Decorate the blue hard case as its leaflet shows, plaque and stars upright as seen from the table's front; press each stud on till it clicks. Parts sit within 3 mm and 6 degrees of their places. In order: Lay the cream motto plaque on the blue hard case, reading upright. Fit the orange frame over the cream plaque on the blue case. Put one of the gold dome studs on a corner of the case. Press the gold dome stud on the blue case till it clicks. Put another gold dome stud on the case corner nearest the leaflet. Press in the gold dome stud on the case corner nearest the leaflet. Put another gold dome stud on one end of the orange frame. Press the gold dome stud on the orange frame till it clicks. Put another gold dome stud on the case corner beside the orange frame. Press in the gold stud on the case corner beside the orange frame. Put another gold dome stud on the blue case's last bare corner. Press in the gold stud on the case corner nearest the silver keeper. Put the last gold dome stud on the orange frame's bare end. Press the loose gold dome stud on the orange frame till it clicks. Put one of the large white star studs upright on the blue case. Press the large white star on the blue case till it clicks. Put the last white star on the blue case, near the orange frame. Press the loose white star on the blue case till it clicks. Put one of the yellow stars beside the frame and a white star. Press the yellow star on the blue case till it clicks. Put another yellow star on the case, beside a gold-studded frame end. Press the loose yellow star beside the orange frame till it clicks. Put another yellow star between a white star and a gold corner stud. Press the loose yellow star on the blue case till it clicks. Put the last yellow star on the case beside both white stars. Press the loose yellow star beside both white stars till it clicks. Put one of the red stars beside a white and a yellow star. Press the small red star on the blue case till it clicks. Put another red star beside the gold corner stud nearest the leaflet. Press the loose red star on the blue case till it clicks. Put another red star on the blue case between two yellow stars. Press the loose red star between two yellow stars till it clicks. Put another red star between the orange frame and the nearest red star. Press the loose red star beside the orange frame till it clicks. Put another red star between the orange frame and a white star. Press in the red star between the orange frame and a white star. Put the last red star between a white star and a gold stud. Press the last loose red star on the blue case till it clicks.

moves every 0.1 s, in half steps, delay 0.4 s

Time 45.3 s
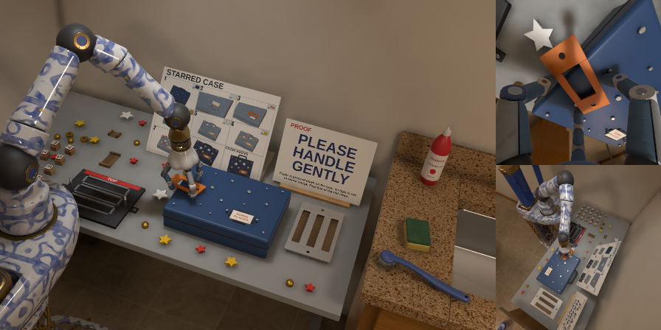C539 R479777563513599496599486490077t500455647i542524647m461523647e408663561

Rt500501500m505497500
Rm505497500
Rt500504499i496496500m504498499
Rt500506498i495496500
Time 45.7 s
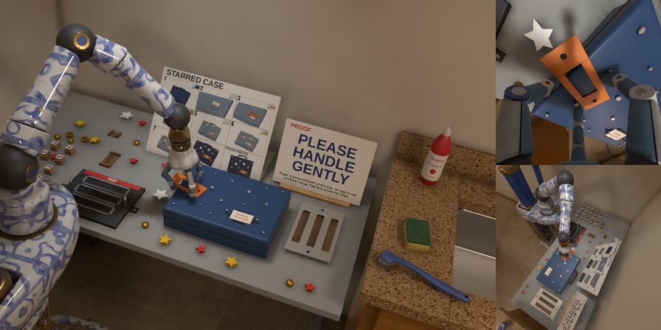C539 R479777563513599496599486490070t500460647i542525646m466520647e408663561

hold
Rt500505499m503498499
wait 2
R502500499t500502499i498499500m502499499
R502498499t500500499i501500500m500500501
Rt500499500i502501500m499501500
R500496500t500499500i503502500m498501500
R500490500t500498500i503502500m497501500
R500484500498498501500t500497500i503502500m497502500
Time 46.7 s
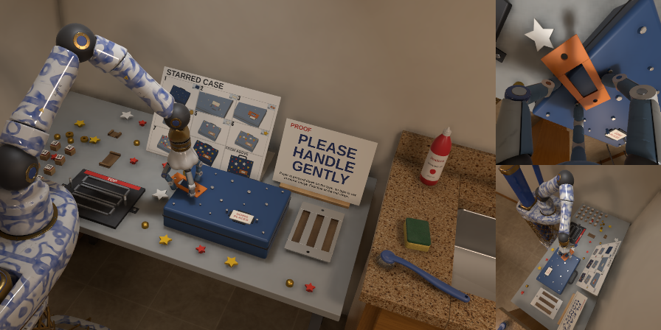C539 R478777562513599496599487490067t500461647i541524646m468519647e408663561

R500480503500488503500t500490500i507504500m489506500
R500480507498476504500i505503500
R500488513495456506500i503501500
R500498520494438509500i499499500
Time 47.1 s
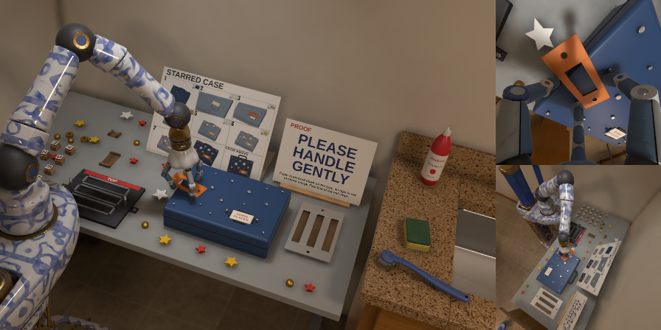C539 R479776562513599496599487490071t500459646i543525646m467520647e408663561

R503502520494430509500i497498500
R503502520494428509500i496498500
R500502520494430509500
R499504518494434509500
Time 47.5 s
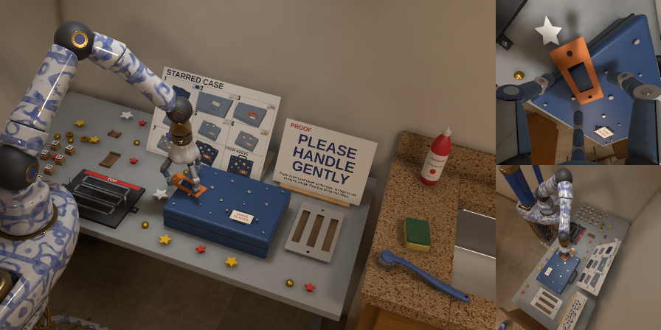C539 R478772564511599496599490510088t500450646i548528646m457525647e408660559

R499502516496446508500
R500502513498460507500e508508501
R499500506498478504500
hold
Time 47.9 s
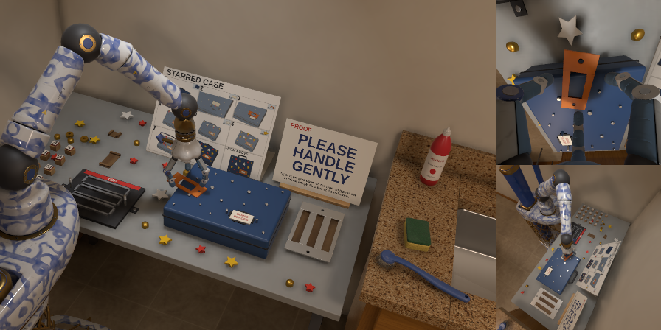C539 R479773568506600495580498560087t500449646i545526646m456526647e413660556

R500500500
hold
hold
hold
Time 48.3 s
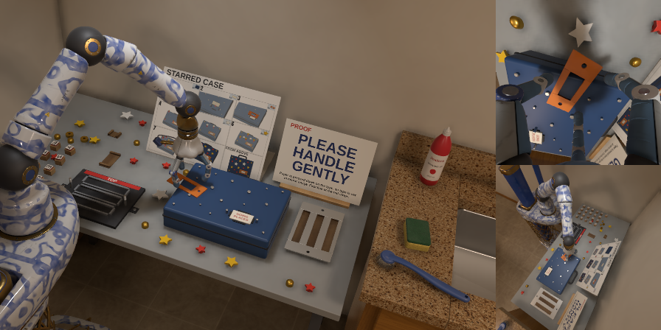C539 R479773571503600494557504582086t500449646i545526646m456526647e415662556

R499504498
R500508497
R500514497
R499516498
R500510500
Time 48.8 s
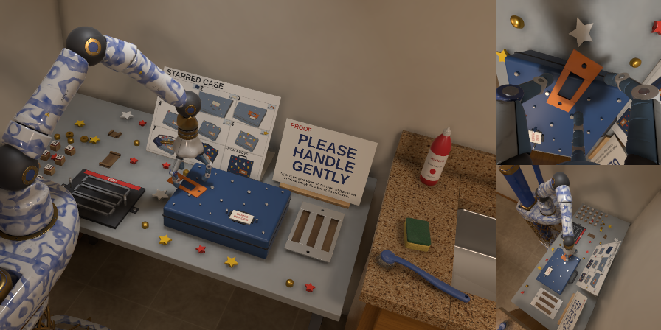C539 R479774571503600494557504582086t500449646i545526646m456526647e415662556

hold
R500500500
hold
hold
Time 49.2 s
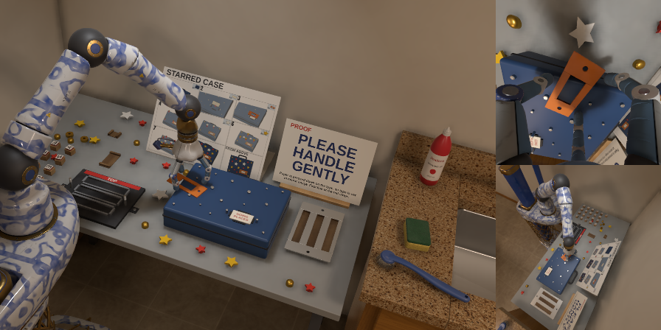C539 R478777571502600494557504582086t500449646i545526646m456526647e416663557

hold
hold
R500502500
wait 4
Rt500506500i495497500m505497500
Rt500511500i490494500m510494500
Rt500512500i489494500
R499502498t500512500i490494500m510494500
Rt500505500i490494500m510494500
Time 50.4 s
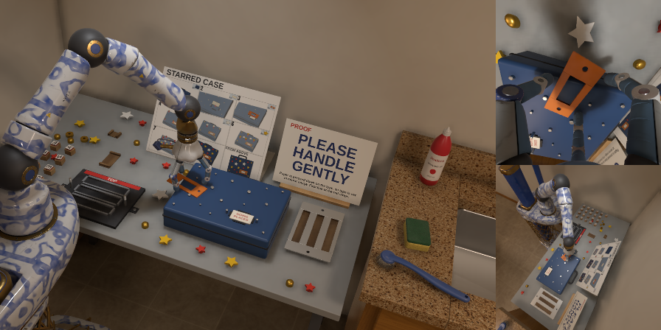C539 R478777571503600494557503582086t500450646i545526646m456526647e416663557

Rt500498500i491494500m511494500
R500502500i496496500m511494500
Ri496496500m505497500
R497502500i496496500m506496499
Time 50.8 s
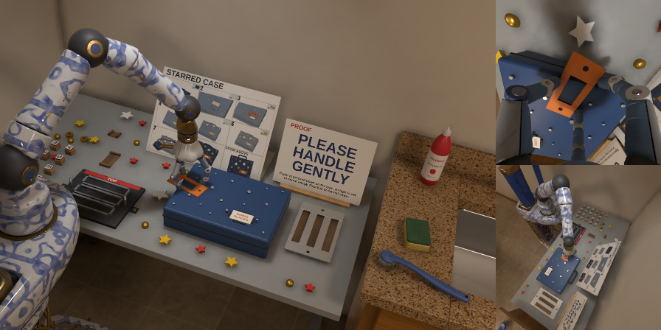C539 R479777571503600494557503582067t500461647i535521647m462522647e416663557

R497502500t500501500i499498499m503498499
Rt500505499i495496498m507496498
hold
hold
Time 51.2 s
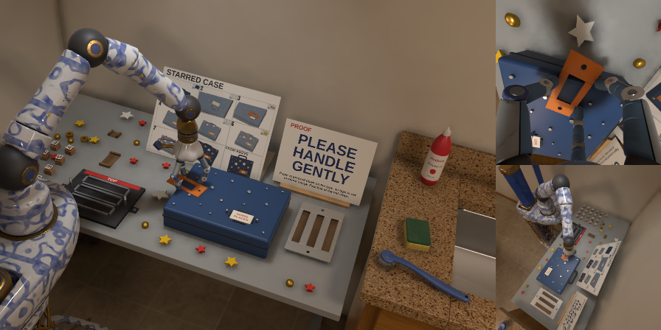C539 R479777571503600494557503582061t500458647i531519647m467519648e416663557

hold
hold
hold
hold
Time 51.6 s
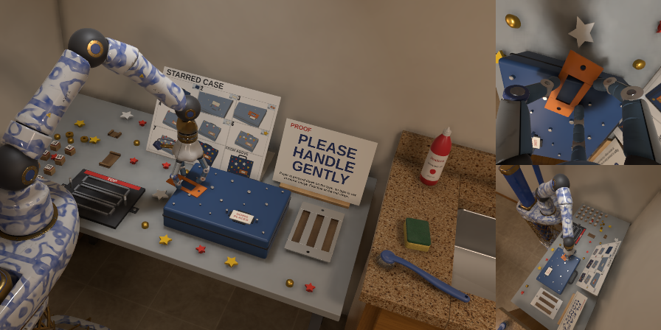C539 R478777571503600494557504582055t500461646i529517646m472518646e416663557

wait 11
R502496499
R500490500502500499500
R494488502502498493500
R486488505504496489500
R483490508506496488500t500503500i497499500m502497500
R486494508504496489500m502498500
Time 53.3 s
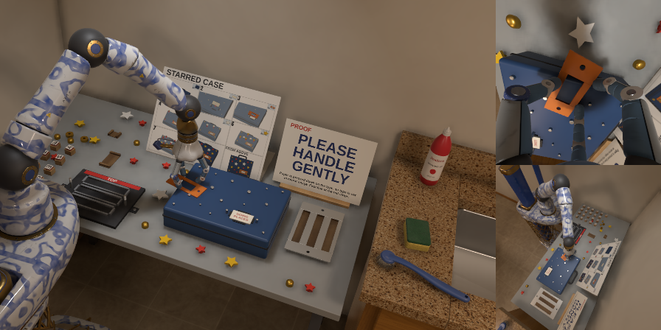C539 R478776571502600494557504582053t500462646i529516646m473517646e416663557

R492498506502498493500t500499501i502501501m498500501
Rt500503501i502501501m498501501
Rt500504501
Rt500505500
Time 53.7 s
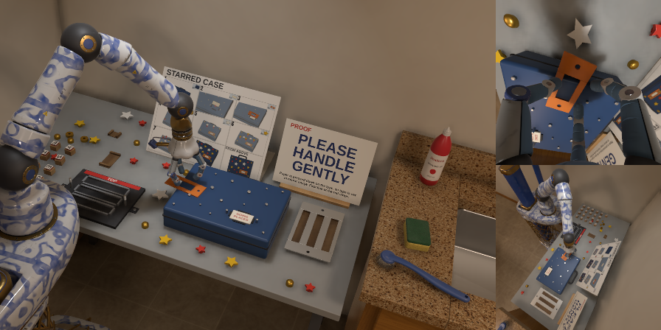C539 R476774572509600497555497583048t500463646i525514645m474515646e412659555

Rt500496500i502501500m498501500
Rt500495501
Ri502501500m498501500
Rt500495501i502501500m498501500
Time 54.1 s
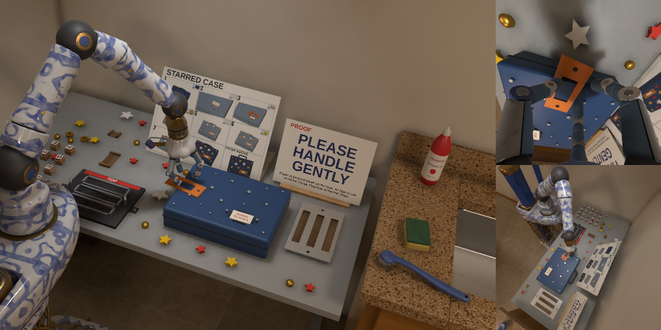C539 R475774573512599498554495584047t500466647i526515646m473515647e410658555

Ri502501500m498501500
Ri502501500m498501500
Rt500497500i502501500m498501500
Rt500497500i502501500m498501500
